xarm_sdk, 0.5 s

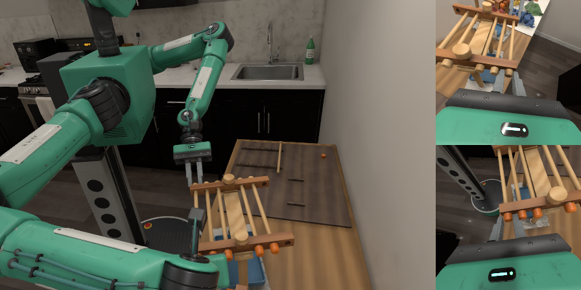R 356 -619 1032, -5 70 -71, 100 8 0, 22. L 335 -363 1033, 7 -83 -55, -100 -7 0, 18. Base. Camera 426 -956 1504, -3 86 -51, 100 -2 -8
right.set_servo_cartesian([355.8, -618.5, 1032.3, 179.7, -44.5, 94.7])
right.set_gripper_position(170)
left.set_servo_cartesian([335.3, -362.7, 1033.0, -179.5, -56.8, -86.1])
left.set_gripper_position(137)
base.move(0.0, 0.0, 0.0)

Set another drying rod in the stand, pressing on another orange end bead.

right.set_servo_cartesian([356.4, -620.5, 1032.0, 179.8, -44.6, 94.5])
right.set_gripper_position(0)
left.set_servo_cartesian([334.8, -360.4, 1033.0, -179.4, -56.9, -86.2])
left.set_gripper_position(0)
base.move(-0.2, 0.0, 0.0)
